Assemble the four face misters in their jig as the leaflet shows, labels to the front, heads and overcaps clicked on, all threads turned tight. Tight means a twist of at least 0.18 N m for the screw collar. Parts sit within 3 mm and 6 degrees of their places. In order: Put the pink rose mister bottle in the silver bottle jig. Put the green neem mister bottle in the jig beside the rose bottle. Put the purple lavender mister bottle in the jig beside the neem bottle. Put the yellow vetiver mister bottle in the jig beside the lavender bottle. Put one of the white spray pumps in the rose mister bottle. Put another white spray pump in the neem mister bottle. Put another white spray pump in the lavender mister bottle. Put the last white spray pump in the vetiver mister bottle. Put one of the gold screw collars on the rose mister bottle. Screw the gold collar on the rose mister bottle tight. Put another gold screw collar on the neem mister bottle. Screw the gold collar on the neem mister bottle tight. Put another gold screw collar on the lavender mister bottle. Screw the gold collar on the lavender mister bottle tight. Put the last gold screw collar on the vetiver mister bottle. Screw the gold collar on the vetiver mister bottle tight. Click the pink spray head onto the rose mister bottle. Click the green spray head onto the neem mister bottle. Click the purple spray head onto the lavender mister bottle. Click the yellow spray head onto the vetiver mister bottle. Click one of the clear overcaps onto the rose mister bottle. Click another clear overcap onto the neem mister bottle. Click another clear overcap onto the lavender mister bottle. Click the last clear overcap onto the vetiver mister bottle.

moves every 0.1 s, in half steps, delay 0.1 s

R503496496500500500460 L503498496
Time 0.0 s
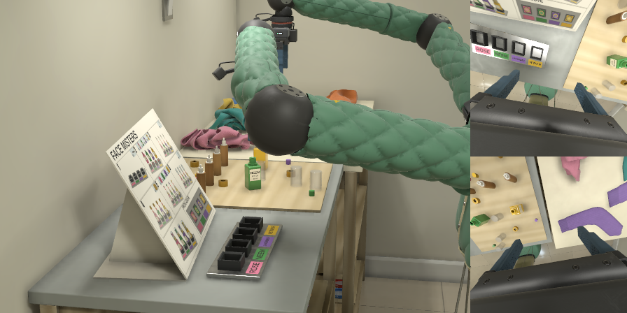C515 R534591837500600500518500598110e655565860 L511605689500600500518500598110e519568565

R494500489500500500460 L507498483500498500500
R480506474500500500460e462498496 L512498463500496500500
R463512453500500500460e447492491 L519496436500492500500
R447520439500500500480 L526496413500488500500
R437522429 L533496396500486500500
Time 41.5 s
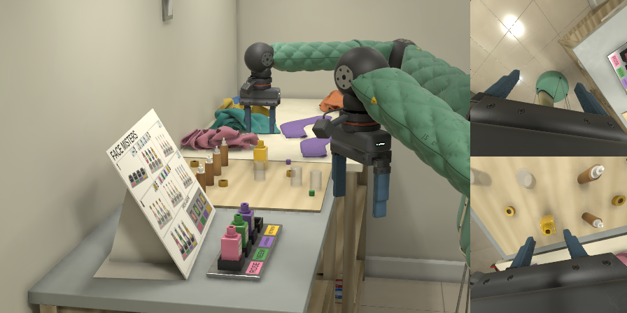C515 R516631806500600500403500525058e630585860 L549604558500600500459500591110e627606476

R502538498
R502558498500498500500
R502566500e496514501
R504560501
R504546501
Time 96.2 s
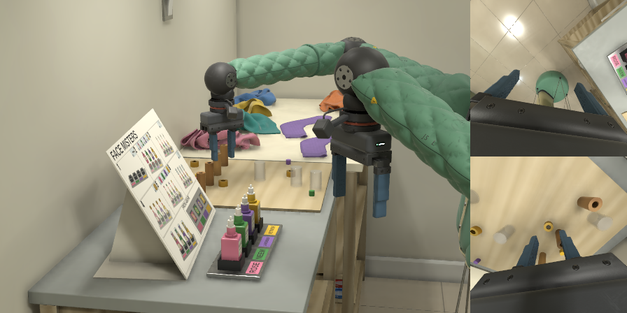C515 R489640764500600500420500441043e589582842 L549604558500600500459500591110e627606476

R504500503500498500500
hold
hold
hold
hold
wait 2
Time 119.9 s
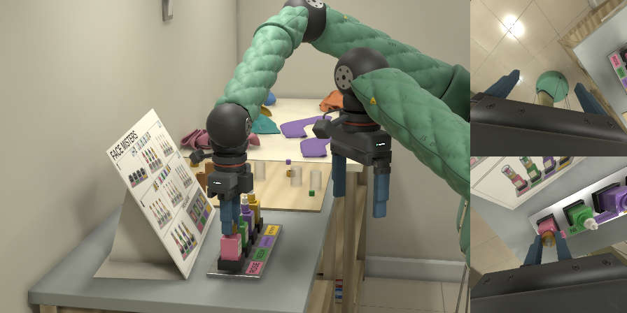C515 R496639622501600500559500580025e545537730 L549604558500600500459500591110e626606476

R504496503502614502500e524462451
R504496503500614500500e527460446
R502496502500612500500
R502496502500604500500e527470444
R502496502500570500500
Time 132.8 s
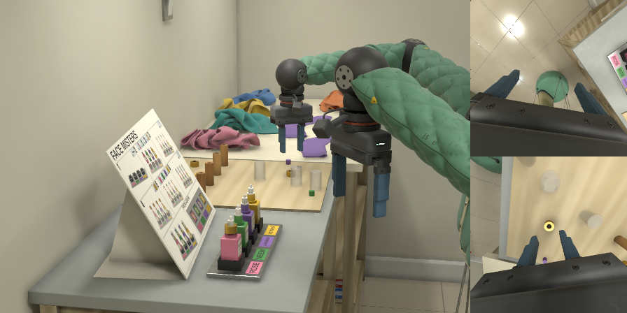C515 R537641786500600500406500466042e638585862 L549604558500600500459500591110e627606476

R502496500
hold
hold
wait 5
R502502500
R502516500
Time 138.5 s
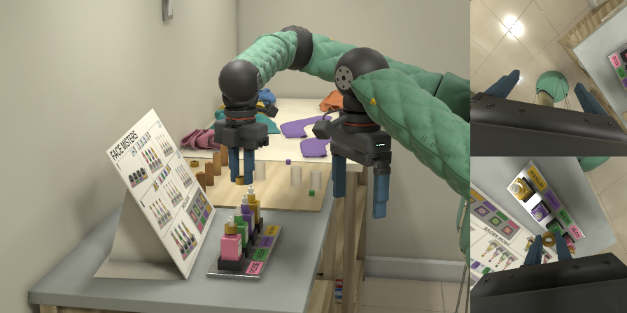C515 R500621645501600501583500445025e538565766 L549604558500600500459500591110e626606476

R493516466498478502500e482524459
R498512488
hold
R504498501500500500500
hold
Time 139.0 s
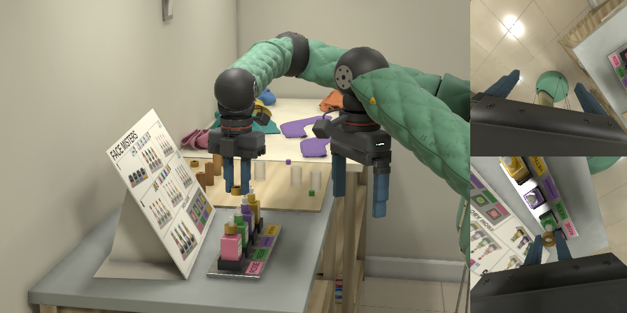C515 R499624640500600500588500453025e537567762 L549604558500600500459500591110e626606476

R502498500
hold
hold
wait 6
R503506505
R505518505
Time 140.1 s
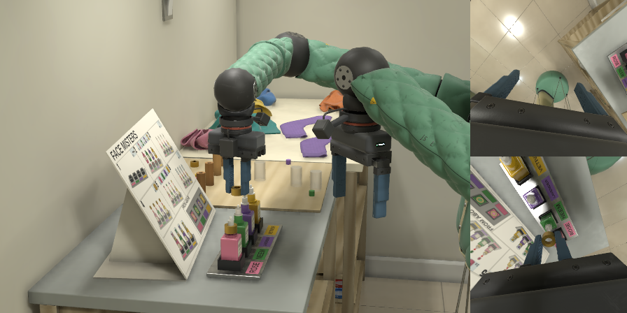C515 R499624640500600500588500453025e537567762 L549604558500600500459500591110e626606476

R505532505
R502538502
R502534502e492520489
R502528502
R504516501
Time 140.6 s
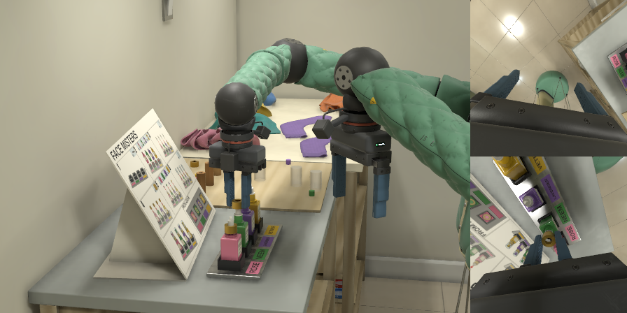C515 R499633641500600500588500453025e535572762 L549604558500600500459500591110e626606476

R504512501
R502506502
R502504502
R502502502
hold
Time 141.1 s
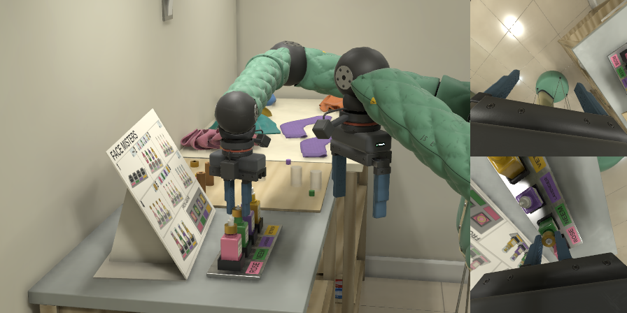C515 R500636641500600500588500453025e535573762 L549604558500600500459500591110e626606476

hold
hold
R504498503
R502502502500508500500
R502502500500546500500e498496488
R502500500500588500500
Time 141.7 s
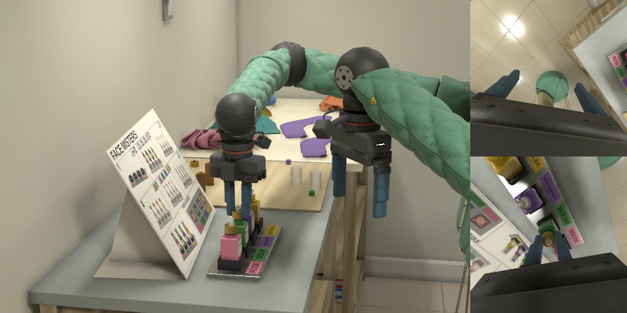C515 R499637641500600500582500443025e535573762 L549604558500600500459500591110e626605476

R504500501500610500500e502478486
R504500503500614500500
R502500502500616500500e505472485
R502500502500618500500
R502500502500616500500e505470481
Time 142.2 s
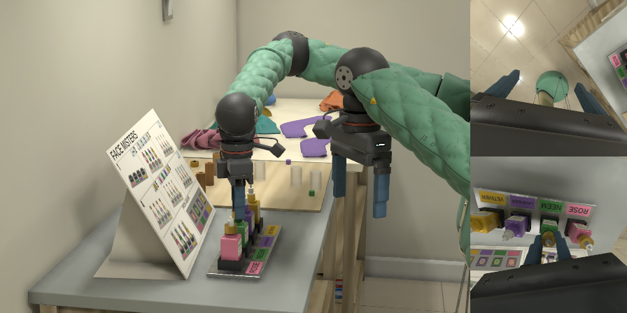C515 R500637641500600500494500400025e537565761 L549604558500600500459500591110e626605476

R502500502502614500500
R502500502502614500500e508466477
R502500502502614500500
R503500505500614500500e510464477
R503500505500616500500
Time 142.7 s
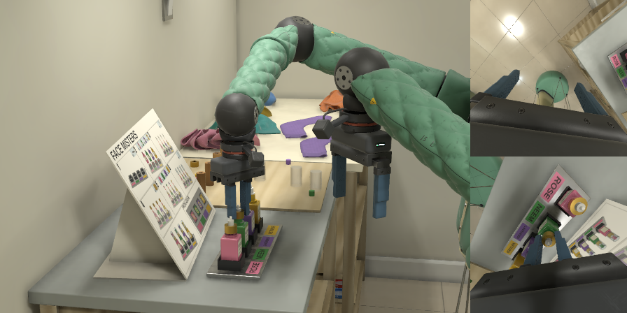C515 R500637640500600500412500453025e540555758 L549604558500600500459500591110e626606476

R503500505500616500500e510462473
R502500502502614500500
R502500502502612500500e512460465
R502500502500614500500e514456464
R504500503500616500500
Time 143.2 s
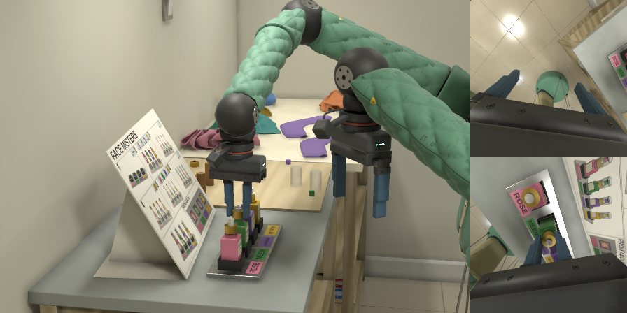C515 R499637641500600500415500552025e545542753 L549604558500600500459500591110e626605476

R504500503500614500500e519456460
R504500503502616500500
R504500503502614500500e522454451
R504500503502614500500e525454447
R504498503500612500500e525454443
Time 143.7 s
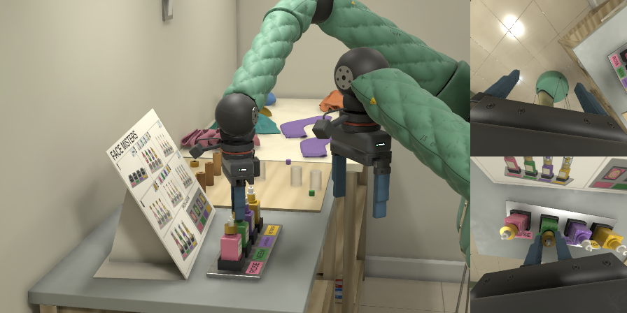C515 R500637640500600500501500600025e552528744 L549604558500600500459500591110e626606476

R503498505500614500500
R504498503502616500500e529456436
R502498502502616500500e534456427
R504498503502614500500
R504498503502612500500e535464423
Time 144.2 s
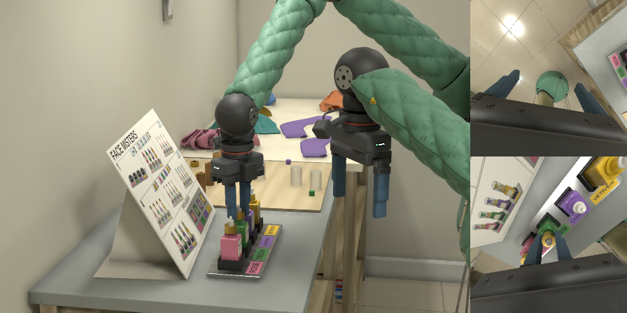C515 R500638641500600500587500550025e562515730 L549604558500600500459500591110e626606476

R504498503502604500500
R502498502502568500500
R502498502500528500500
R502498502
hold
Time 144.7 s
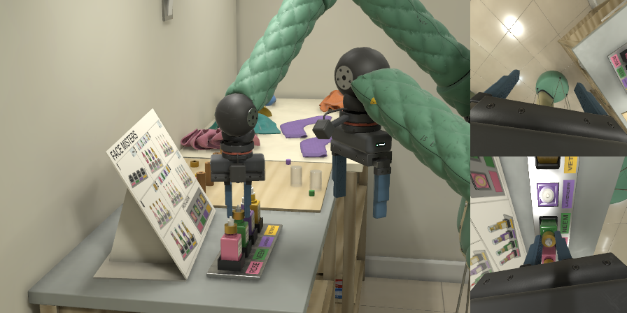C515 R500638641500600500600500502025e567509721 L549604558500600500459500591110e626605476

R502498500500500500510
R502498500500500500509
hold
hold
R504496503500492502500
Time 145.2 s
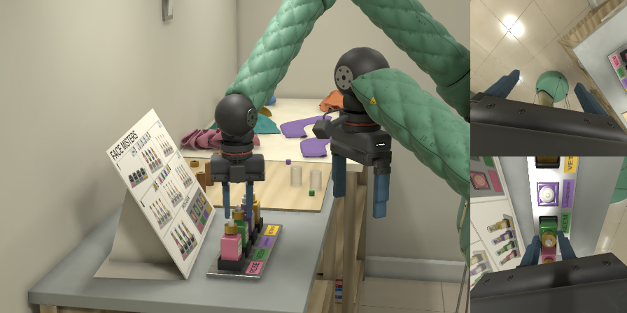C515 R499638641501600500600499502034e567510721 L549604558500600500459500591110e626605476

R504496503500454502500e459540540
R504498503500414500500
R499500504500394500500
R500498502500388500500e447564552
R504496501500388500500e454562543
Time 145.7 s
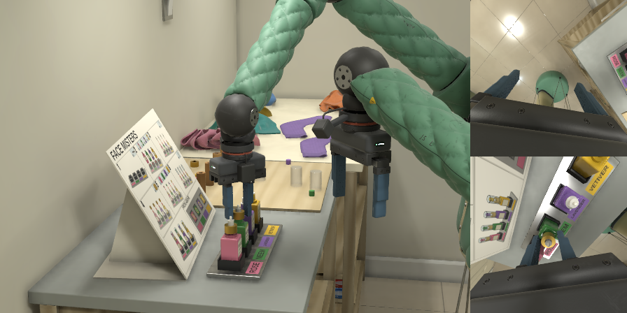C515 R499638641500600500574500567034e557520736 L549604558500600500459500591110e626605476

R504496499500388500500e457562540
R504498501500386500500
R502498502500388500500e458566534
R502500502500386500500e463564528
R502498500500388500500e466562523
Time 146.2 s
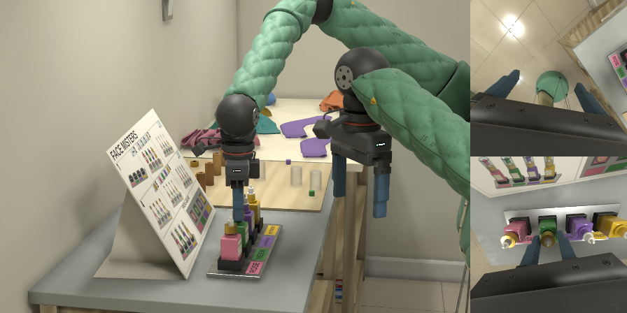C515 R499638641500600500483500598034e549534748 L549604558500600500459500591110e626605476

R504498501500388500500e468562521
R504498501500388500500
R504498501500390500500e471560514
R502498502500390500500e474556510
R502498502500386500500e476554508
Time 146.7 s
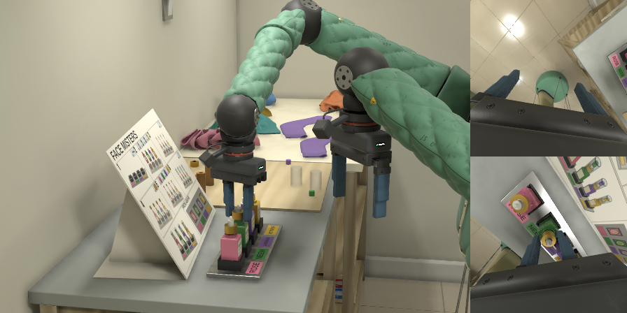C515 R500638641500600500407500538034e543548755 L549604558500600500459500591110e626605476

R502498502500388500500
R502498500500386500500e479554505
R502498500500388500500
R504498501500386500500e484546501
R504498503500388500500
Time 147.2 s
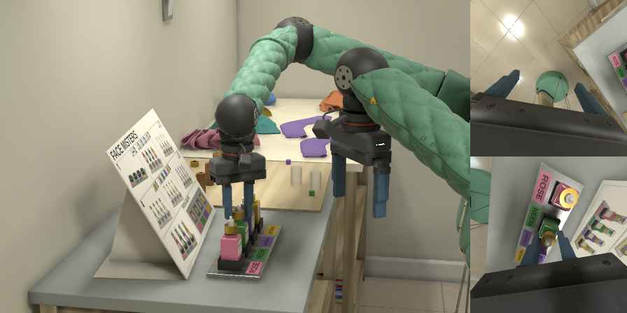C515 R500638641500600500419500442034e539560759 L549604558500600500459500591110e626606476

R502496502500388500500e486542500
R502500502500394500500
R502498500500432500500e491524494
R504498501500474500500
R504494501
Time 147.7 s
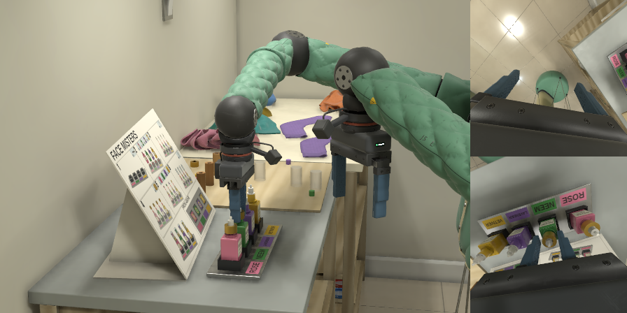C515 R499638641501600500476500403034e537566761 L549604558500600500459500591110e626606476

R504498501500500502466
R502498502
hold
hold
R502496502500508500500
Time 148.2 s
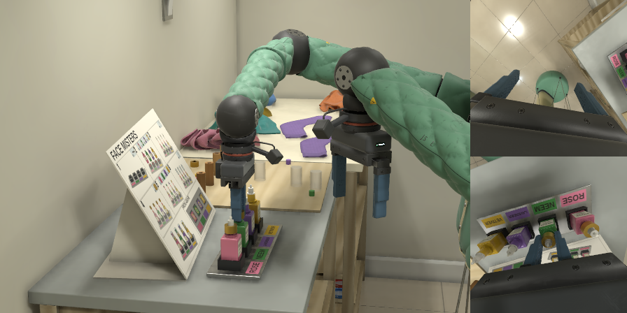C515 R500638641500600500476500403025e537566761 L549604558500600500459500591110e626606476

R502496502500546500500
R502496502500588500500e503482484
R504496503500608500500e505470481
R504496503500614500500e507464479
R504496503500612500500
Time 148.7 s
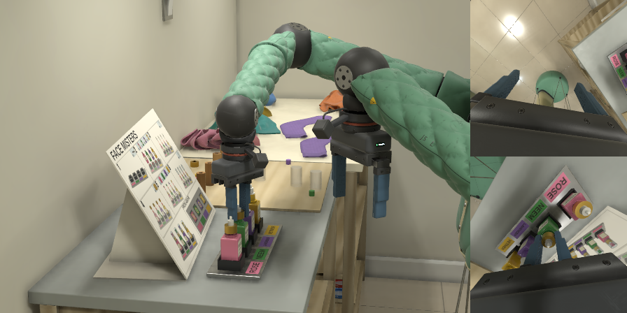C515 R500638641500600499418500443025e539559760 L549604558500600500459500591110e626605476

R502496502500614500500e508466475
R502498502502614498500
R502498502502612500500e509464469
R502496502500614500500e511460469
R502496502500616500500
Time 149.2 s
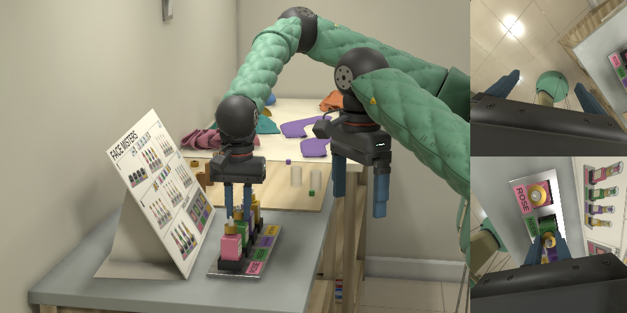C515 R500638641500600500409500541025e543548755 L549604558500600500459500591110e626605476

R502498502500612500500e514460466
R504496503502614500500
R504496503502614500500e519456459
R502496502502612500500e519456457
R502496502500612500500e522456455
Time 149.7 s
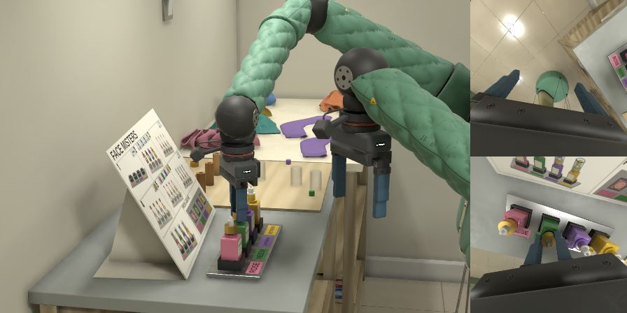C515 R500639640500600500486500599025e548535748 L549604558500600500459500591110e626606476

R501496504500614500500
R503496505502614500500e525454445
R504496503502614500500
R504496503502612500500e529454434
R504496503502612500500
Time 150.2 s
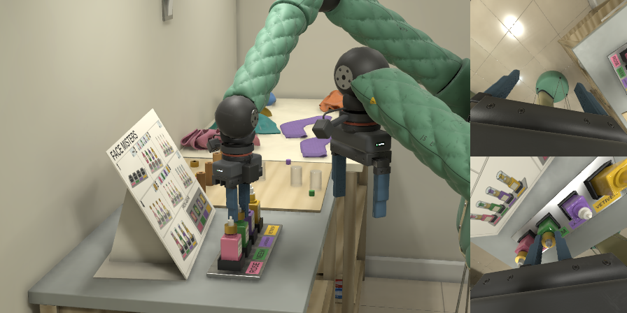C515 R500639641500600500578500563025e557521736 L549604558500600500459500591110e626605476

R504496503502614500500e532460426
R502496502500614500500e535462423
R502496502500612500500
R502496502502606500500e533474422
R504496503502568500500
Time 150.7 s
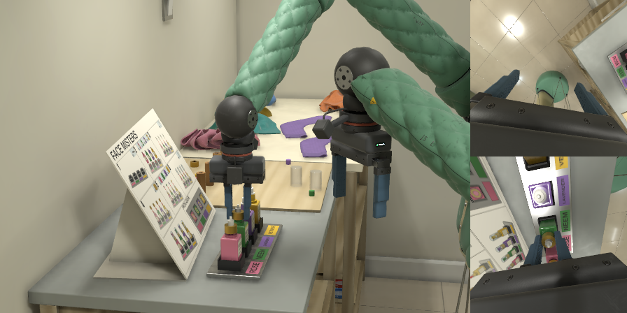C515 R500639641500600500595499468025e567509719 L549604558500600500459500591110e626605476

hold
R502496502500504500500
hold
hold
R504496503500500500510
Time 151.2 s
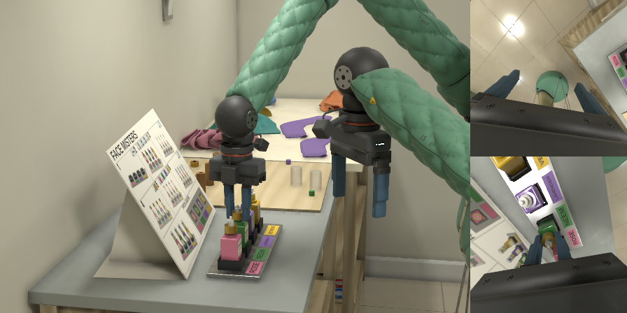C515 R499639641500600500590500457025e569508717 L549604558500600500459500591110e626605476

R504496503500500500509
hold
hold
R502498500500492500500
R502498500500454500500e456540546
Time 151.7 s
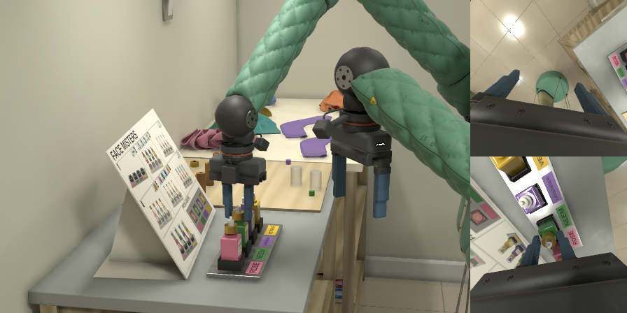C515 R500639641501600500591500459034e568508718 L549604558500600500459500591110e626605476

R502496502500414500500
R501498506500392500500
R502498502500388500500e448560556
R504498499500390500500
R504496499498390500500e454562543
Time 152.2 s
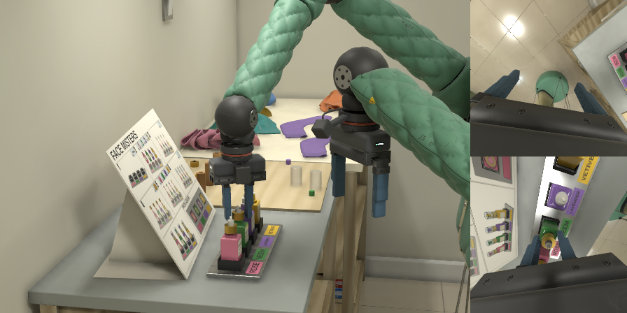C515 R500639641500600501589500547034e556521736 L549604558500600500459500591110e626605476

R502498500498390500500
R502498502500388500500e460564536
R502498502500388500500
R502496502500388500500e465562527
R504498503500388500500
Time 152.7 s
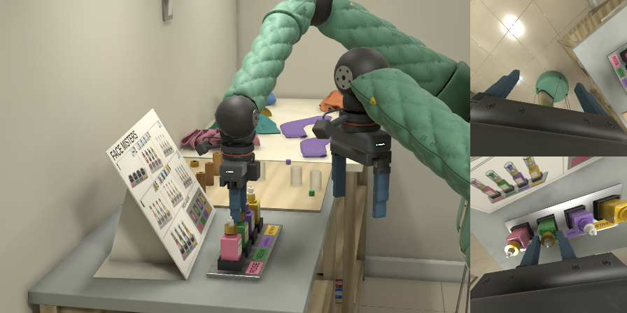C515 R499638641500600500507500600034e548536748 L549604558500600500459500591110e626606476

R504498501500388500500e469560519
R502498500500390500500e471558516
R502496500500388500500e474556512
R504498501500386500500e476558512
R502498502500386500500
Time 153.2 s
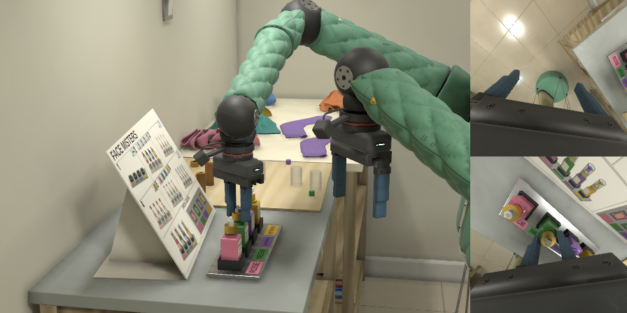C515 R500638641500600500419500559034e542548755 L549604558500600500459500591110e626606476

R502498502500388500500e477556506
R502498502500386500500e479550505
R504496501500388500500
R504498501500388500500e484546501
R504498501500386500500
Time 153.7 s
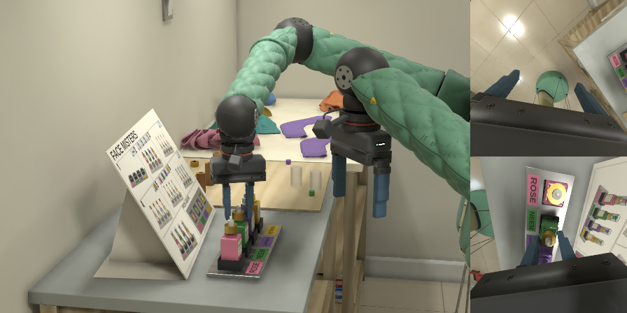C515 R500639641500600500407500463034e538560759 L549604558500600500459500591110e626606476

R502496500500388500500e486542498
R502498502500386500500
R502498502500396500500e488536496
R504498503500434500500
R502496500500474500500
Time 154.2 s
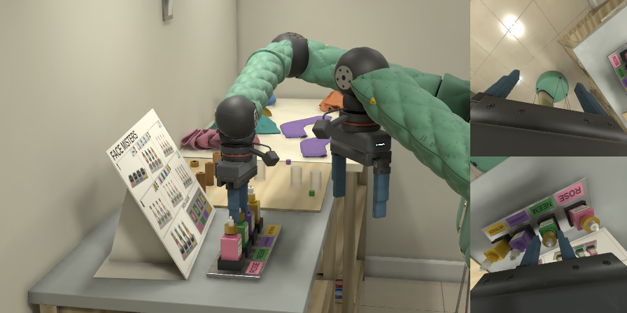C515 R500639641500600500470500404034e536568761 L549604558500600500459500591110e626606476

hold
R502498500500500500466
hold
hold
hold
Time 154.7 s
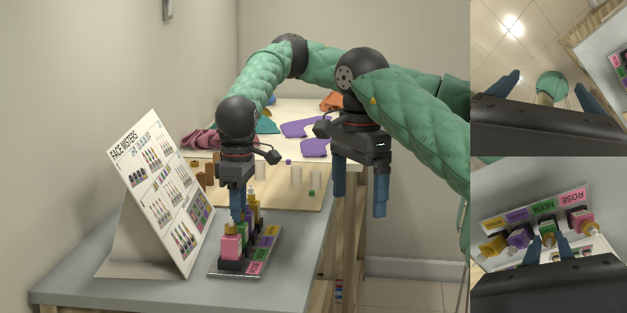C515 R499639641501600500473500404025e536568761 L549604558500600500459500591110e626606476

R504496503500508500500
R504496503500546502500
R502498502500588502500e502480486
R502498502500608500500
R502498502500612500500e505468481
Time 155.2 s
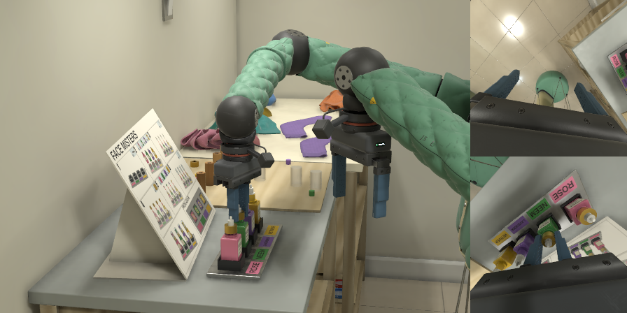C515 R500639641500600500428500431025e537564760 L549604558500600500459500591110e626605476

R504498503500612500500
R504498503500614500500e508466477
R502498502500612500500
R502498502500616500500e510462475
R502498502500614500500
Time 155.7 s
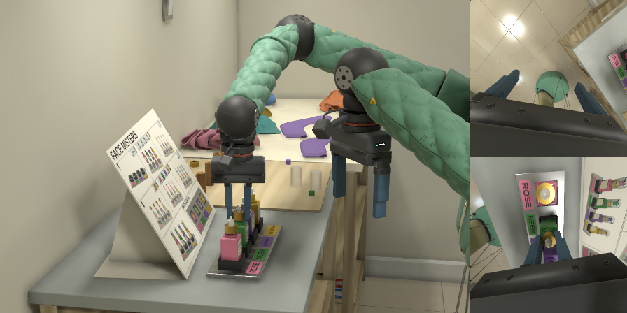C515 R500639641500600499403500524025e540554757 L549604558500600500459500591110e626606476

R504496503500614500500e511460469
R502496502500614500500
R502498502502612500500e514458464
R502498502502614500500
R502496502502614500500e519454460
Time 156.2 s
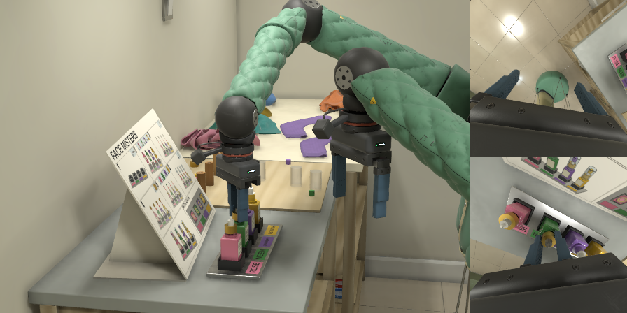C515 R500639641500600500470500595025e545541752 L549604558500600500459500591110e626606476

R502496502500614502500
R504496503502614502500e522452453
R504496503502612500500e523452449
R504496503500614500500
R501496504500614500500e528456442
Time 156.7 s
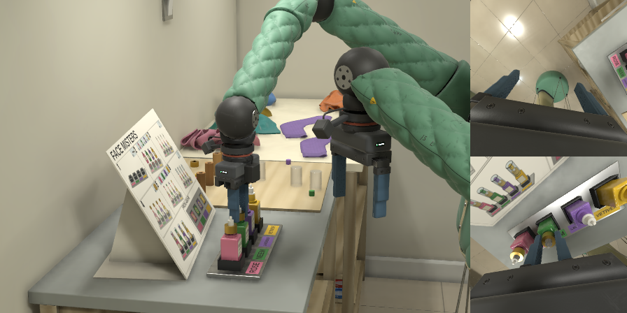C515 R500639641500600500566500575025e552528743 L549604558500600500459500591110e626605476

R501496504502614500500
R502496502502614500500e532456428
R504496501502612500500
R504496503500614500500e532462426
R504496503500604500500
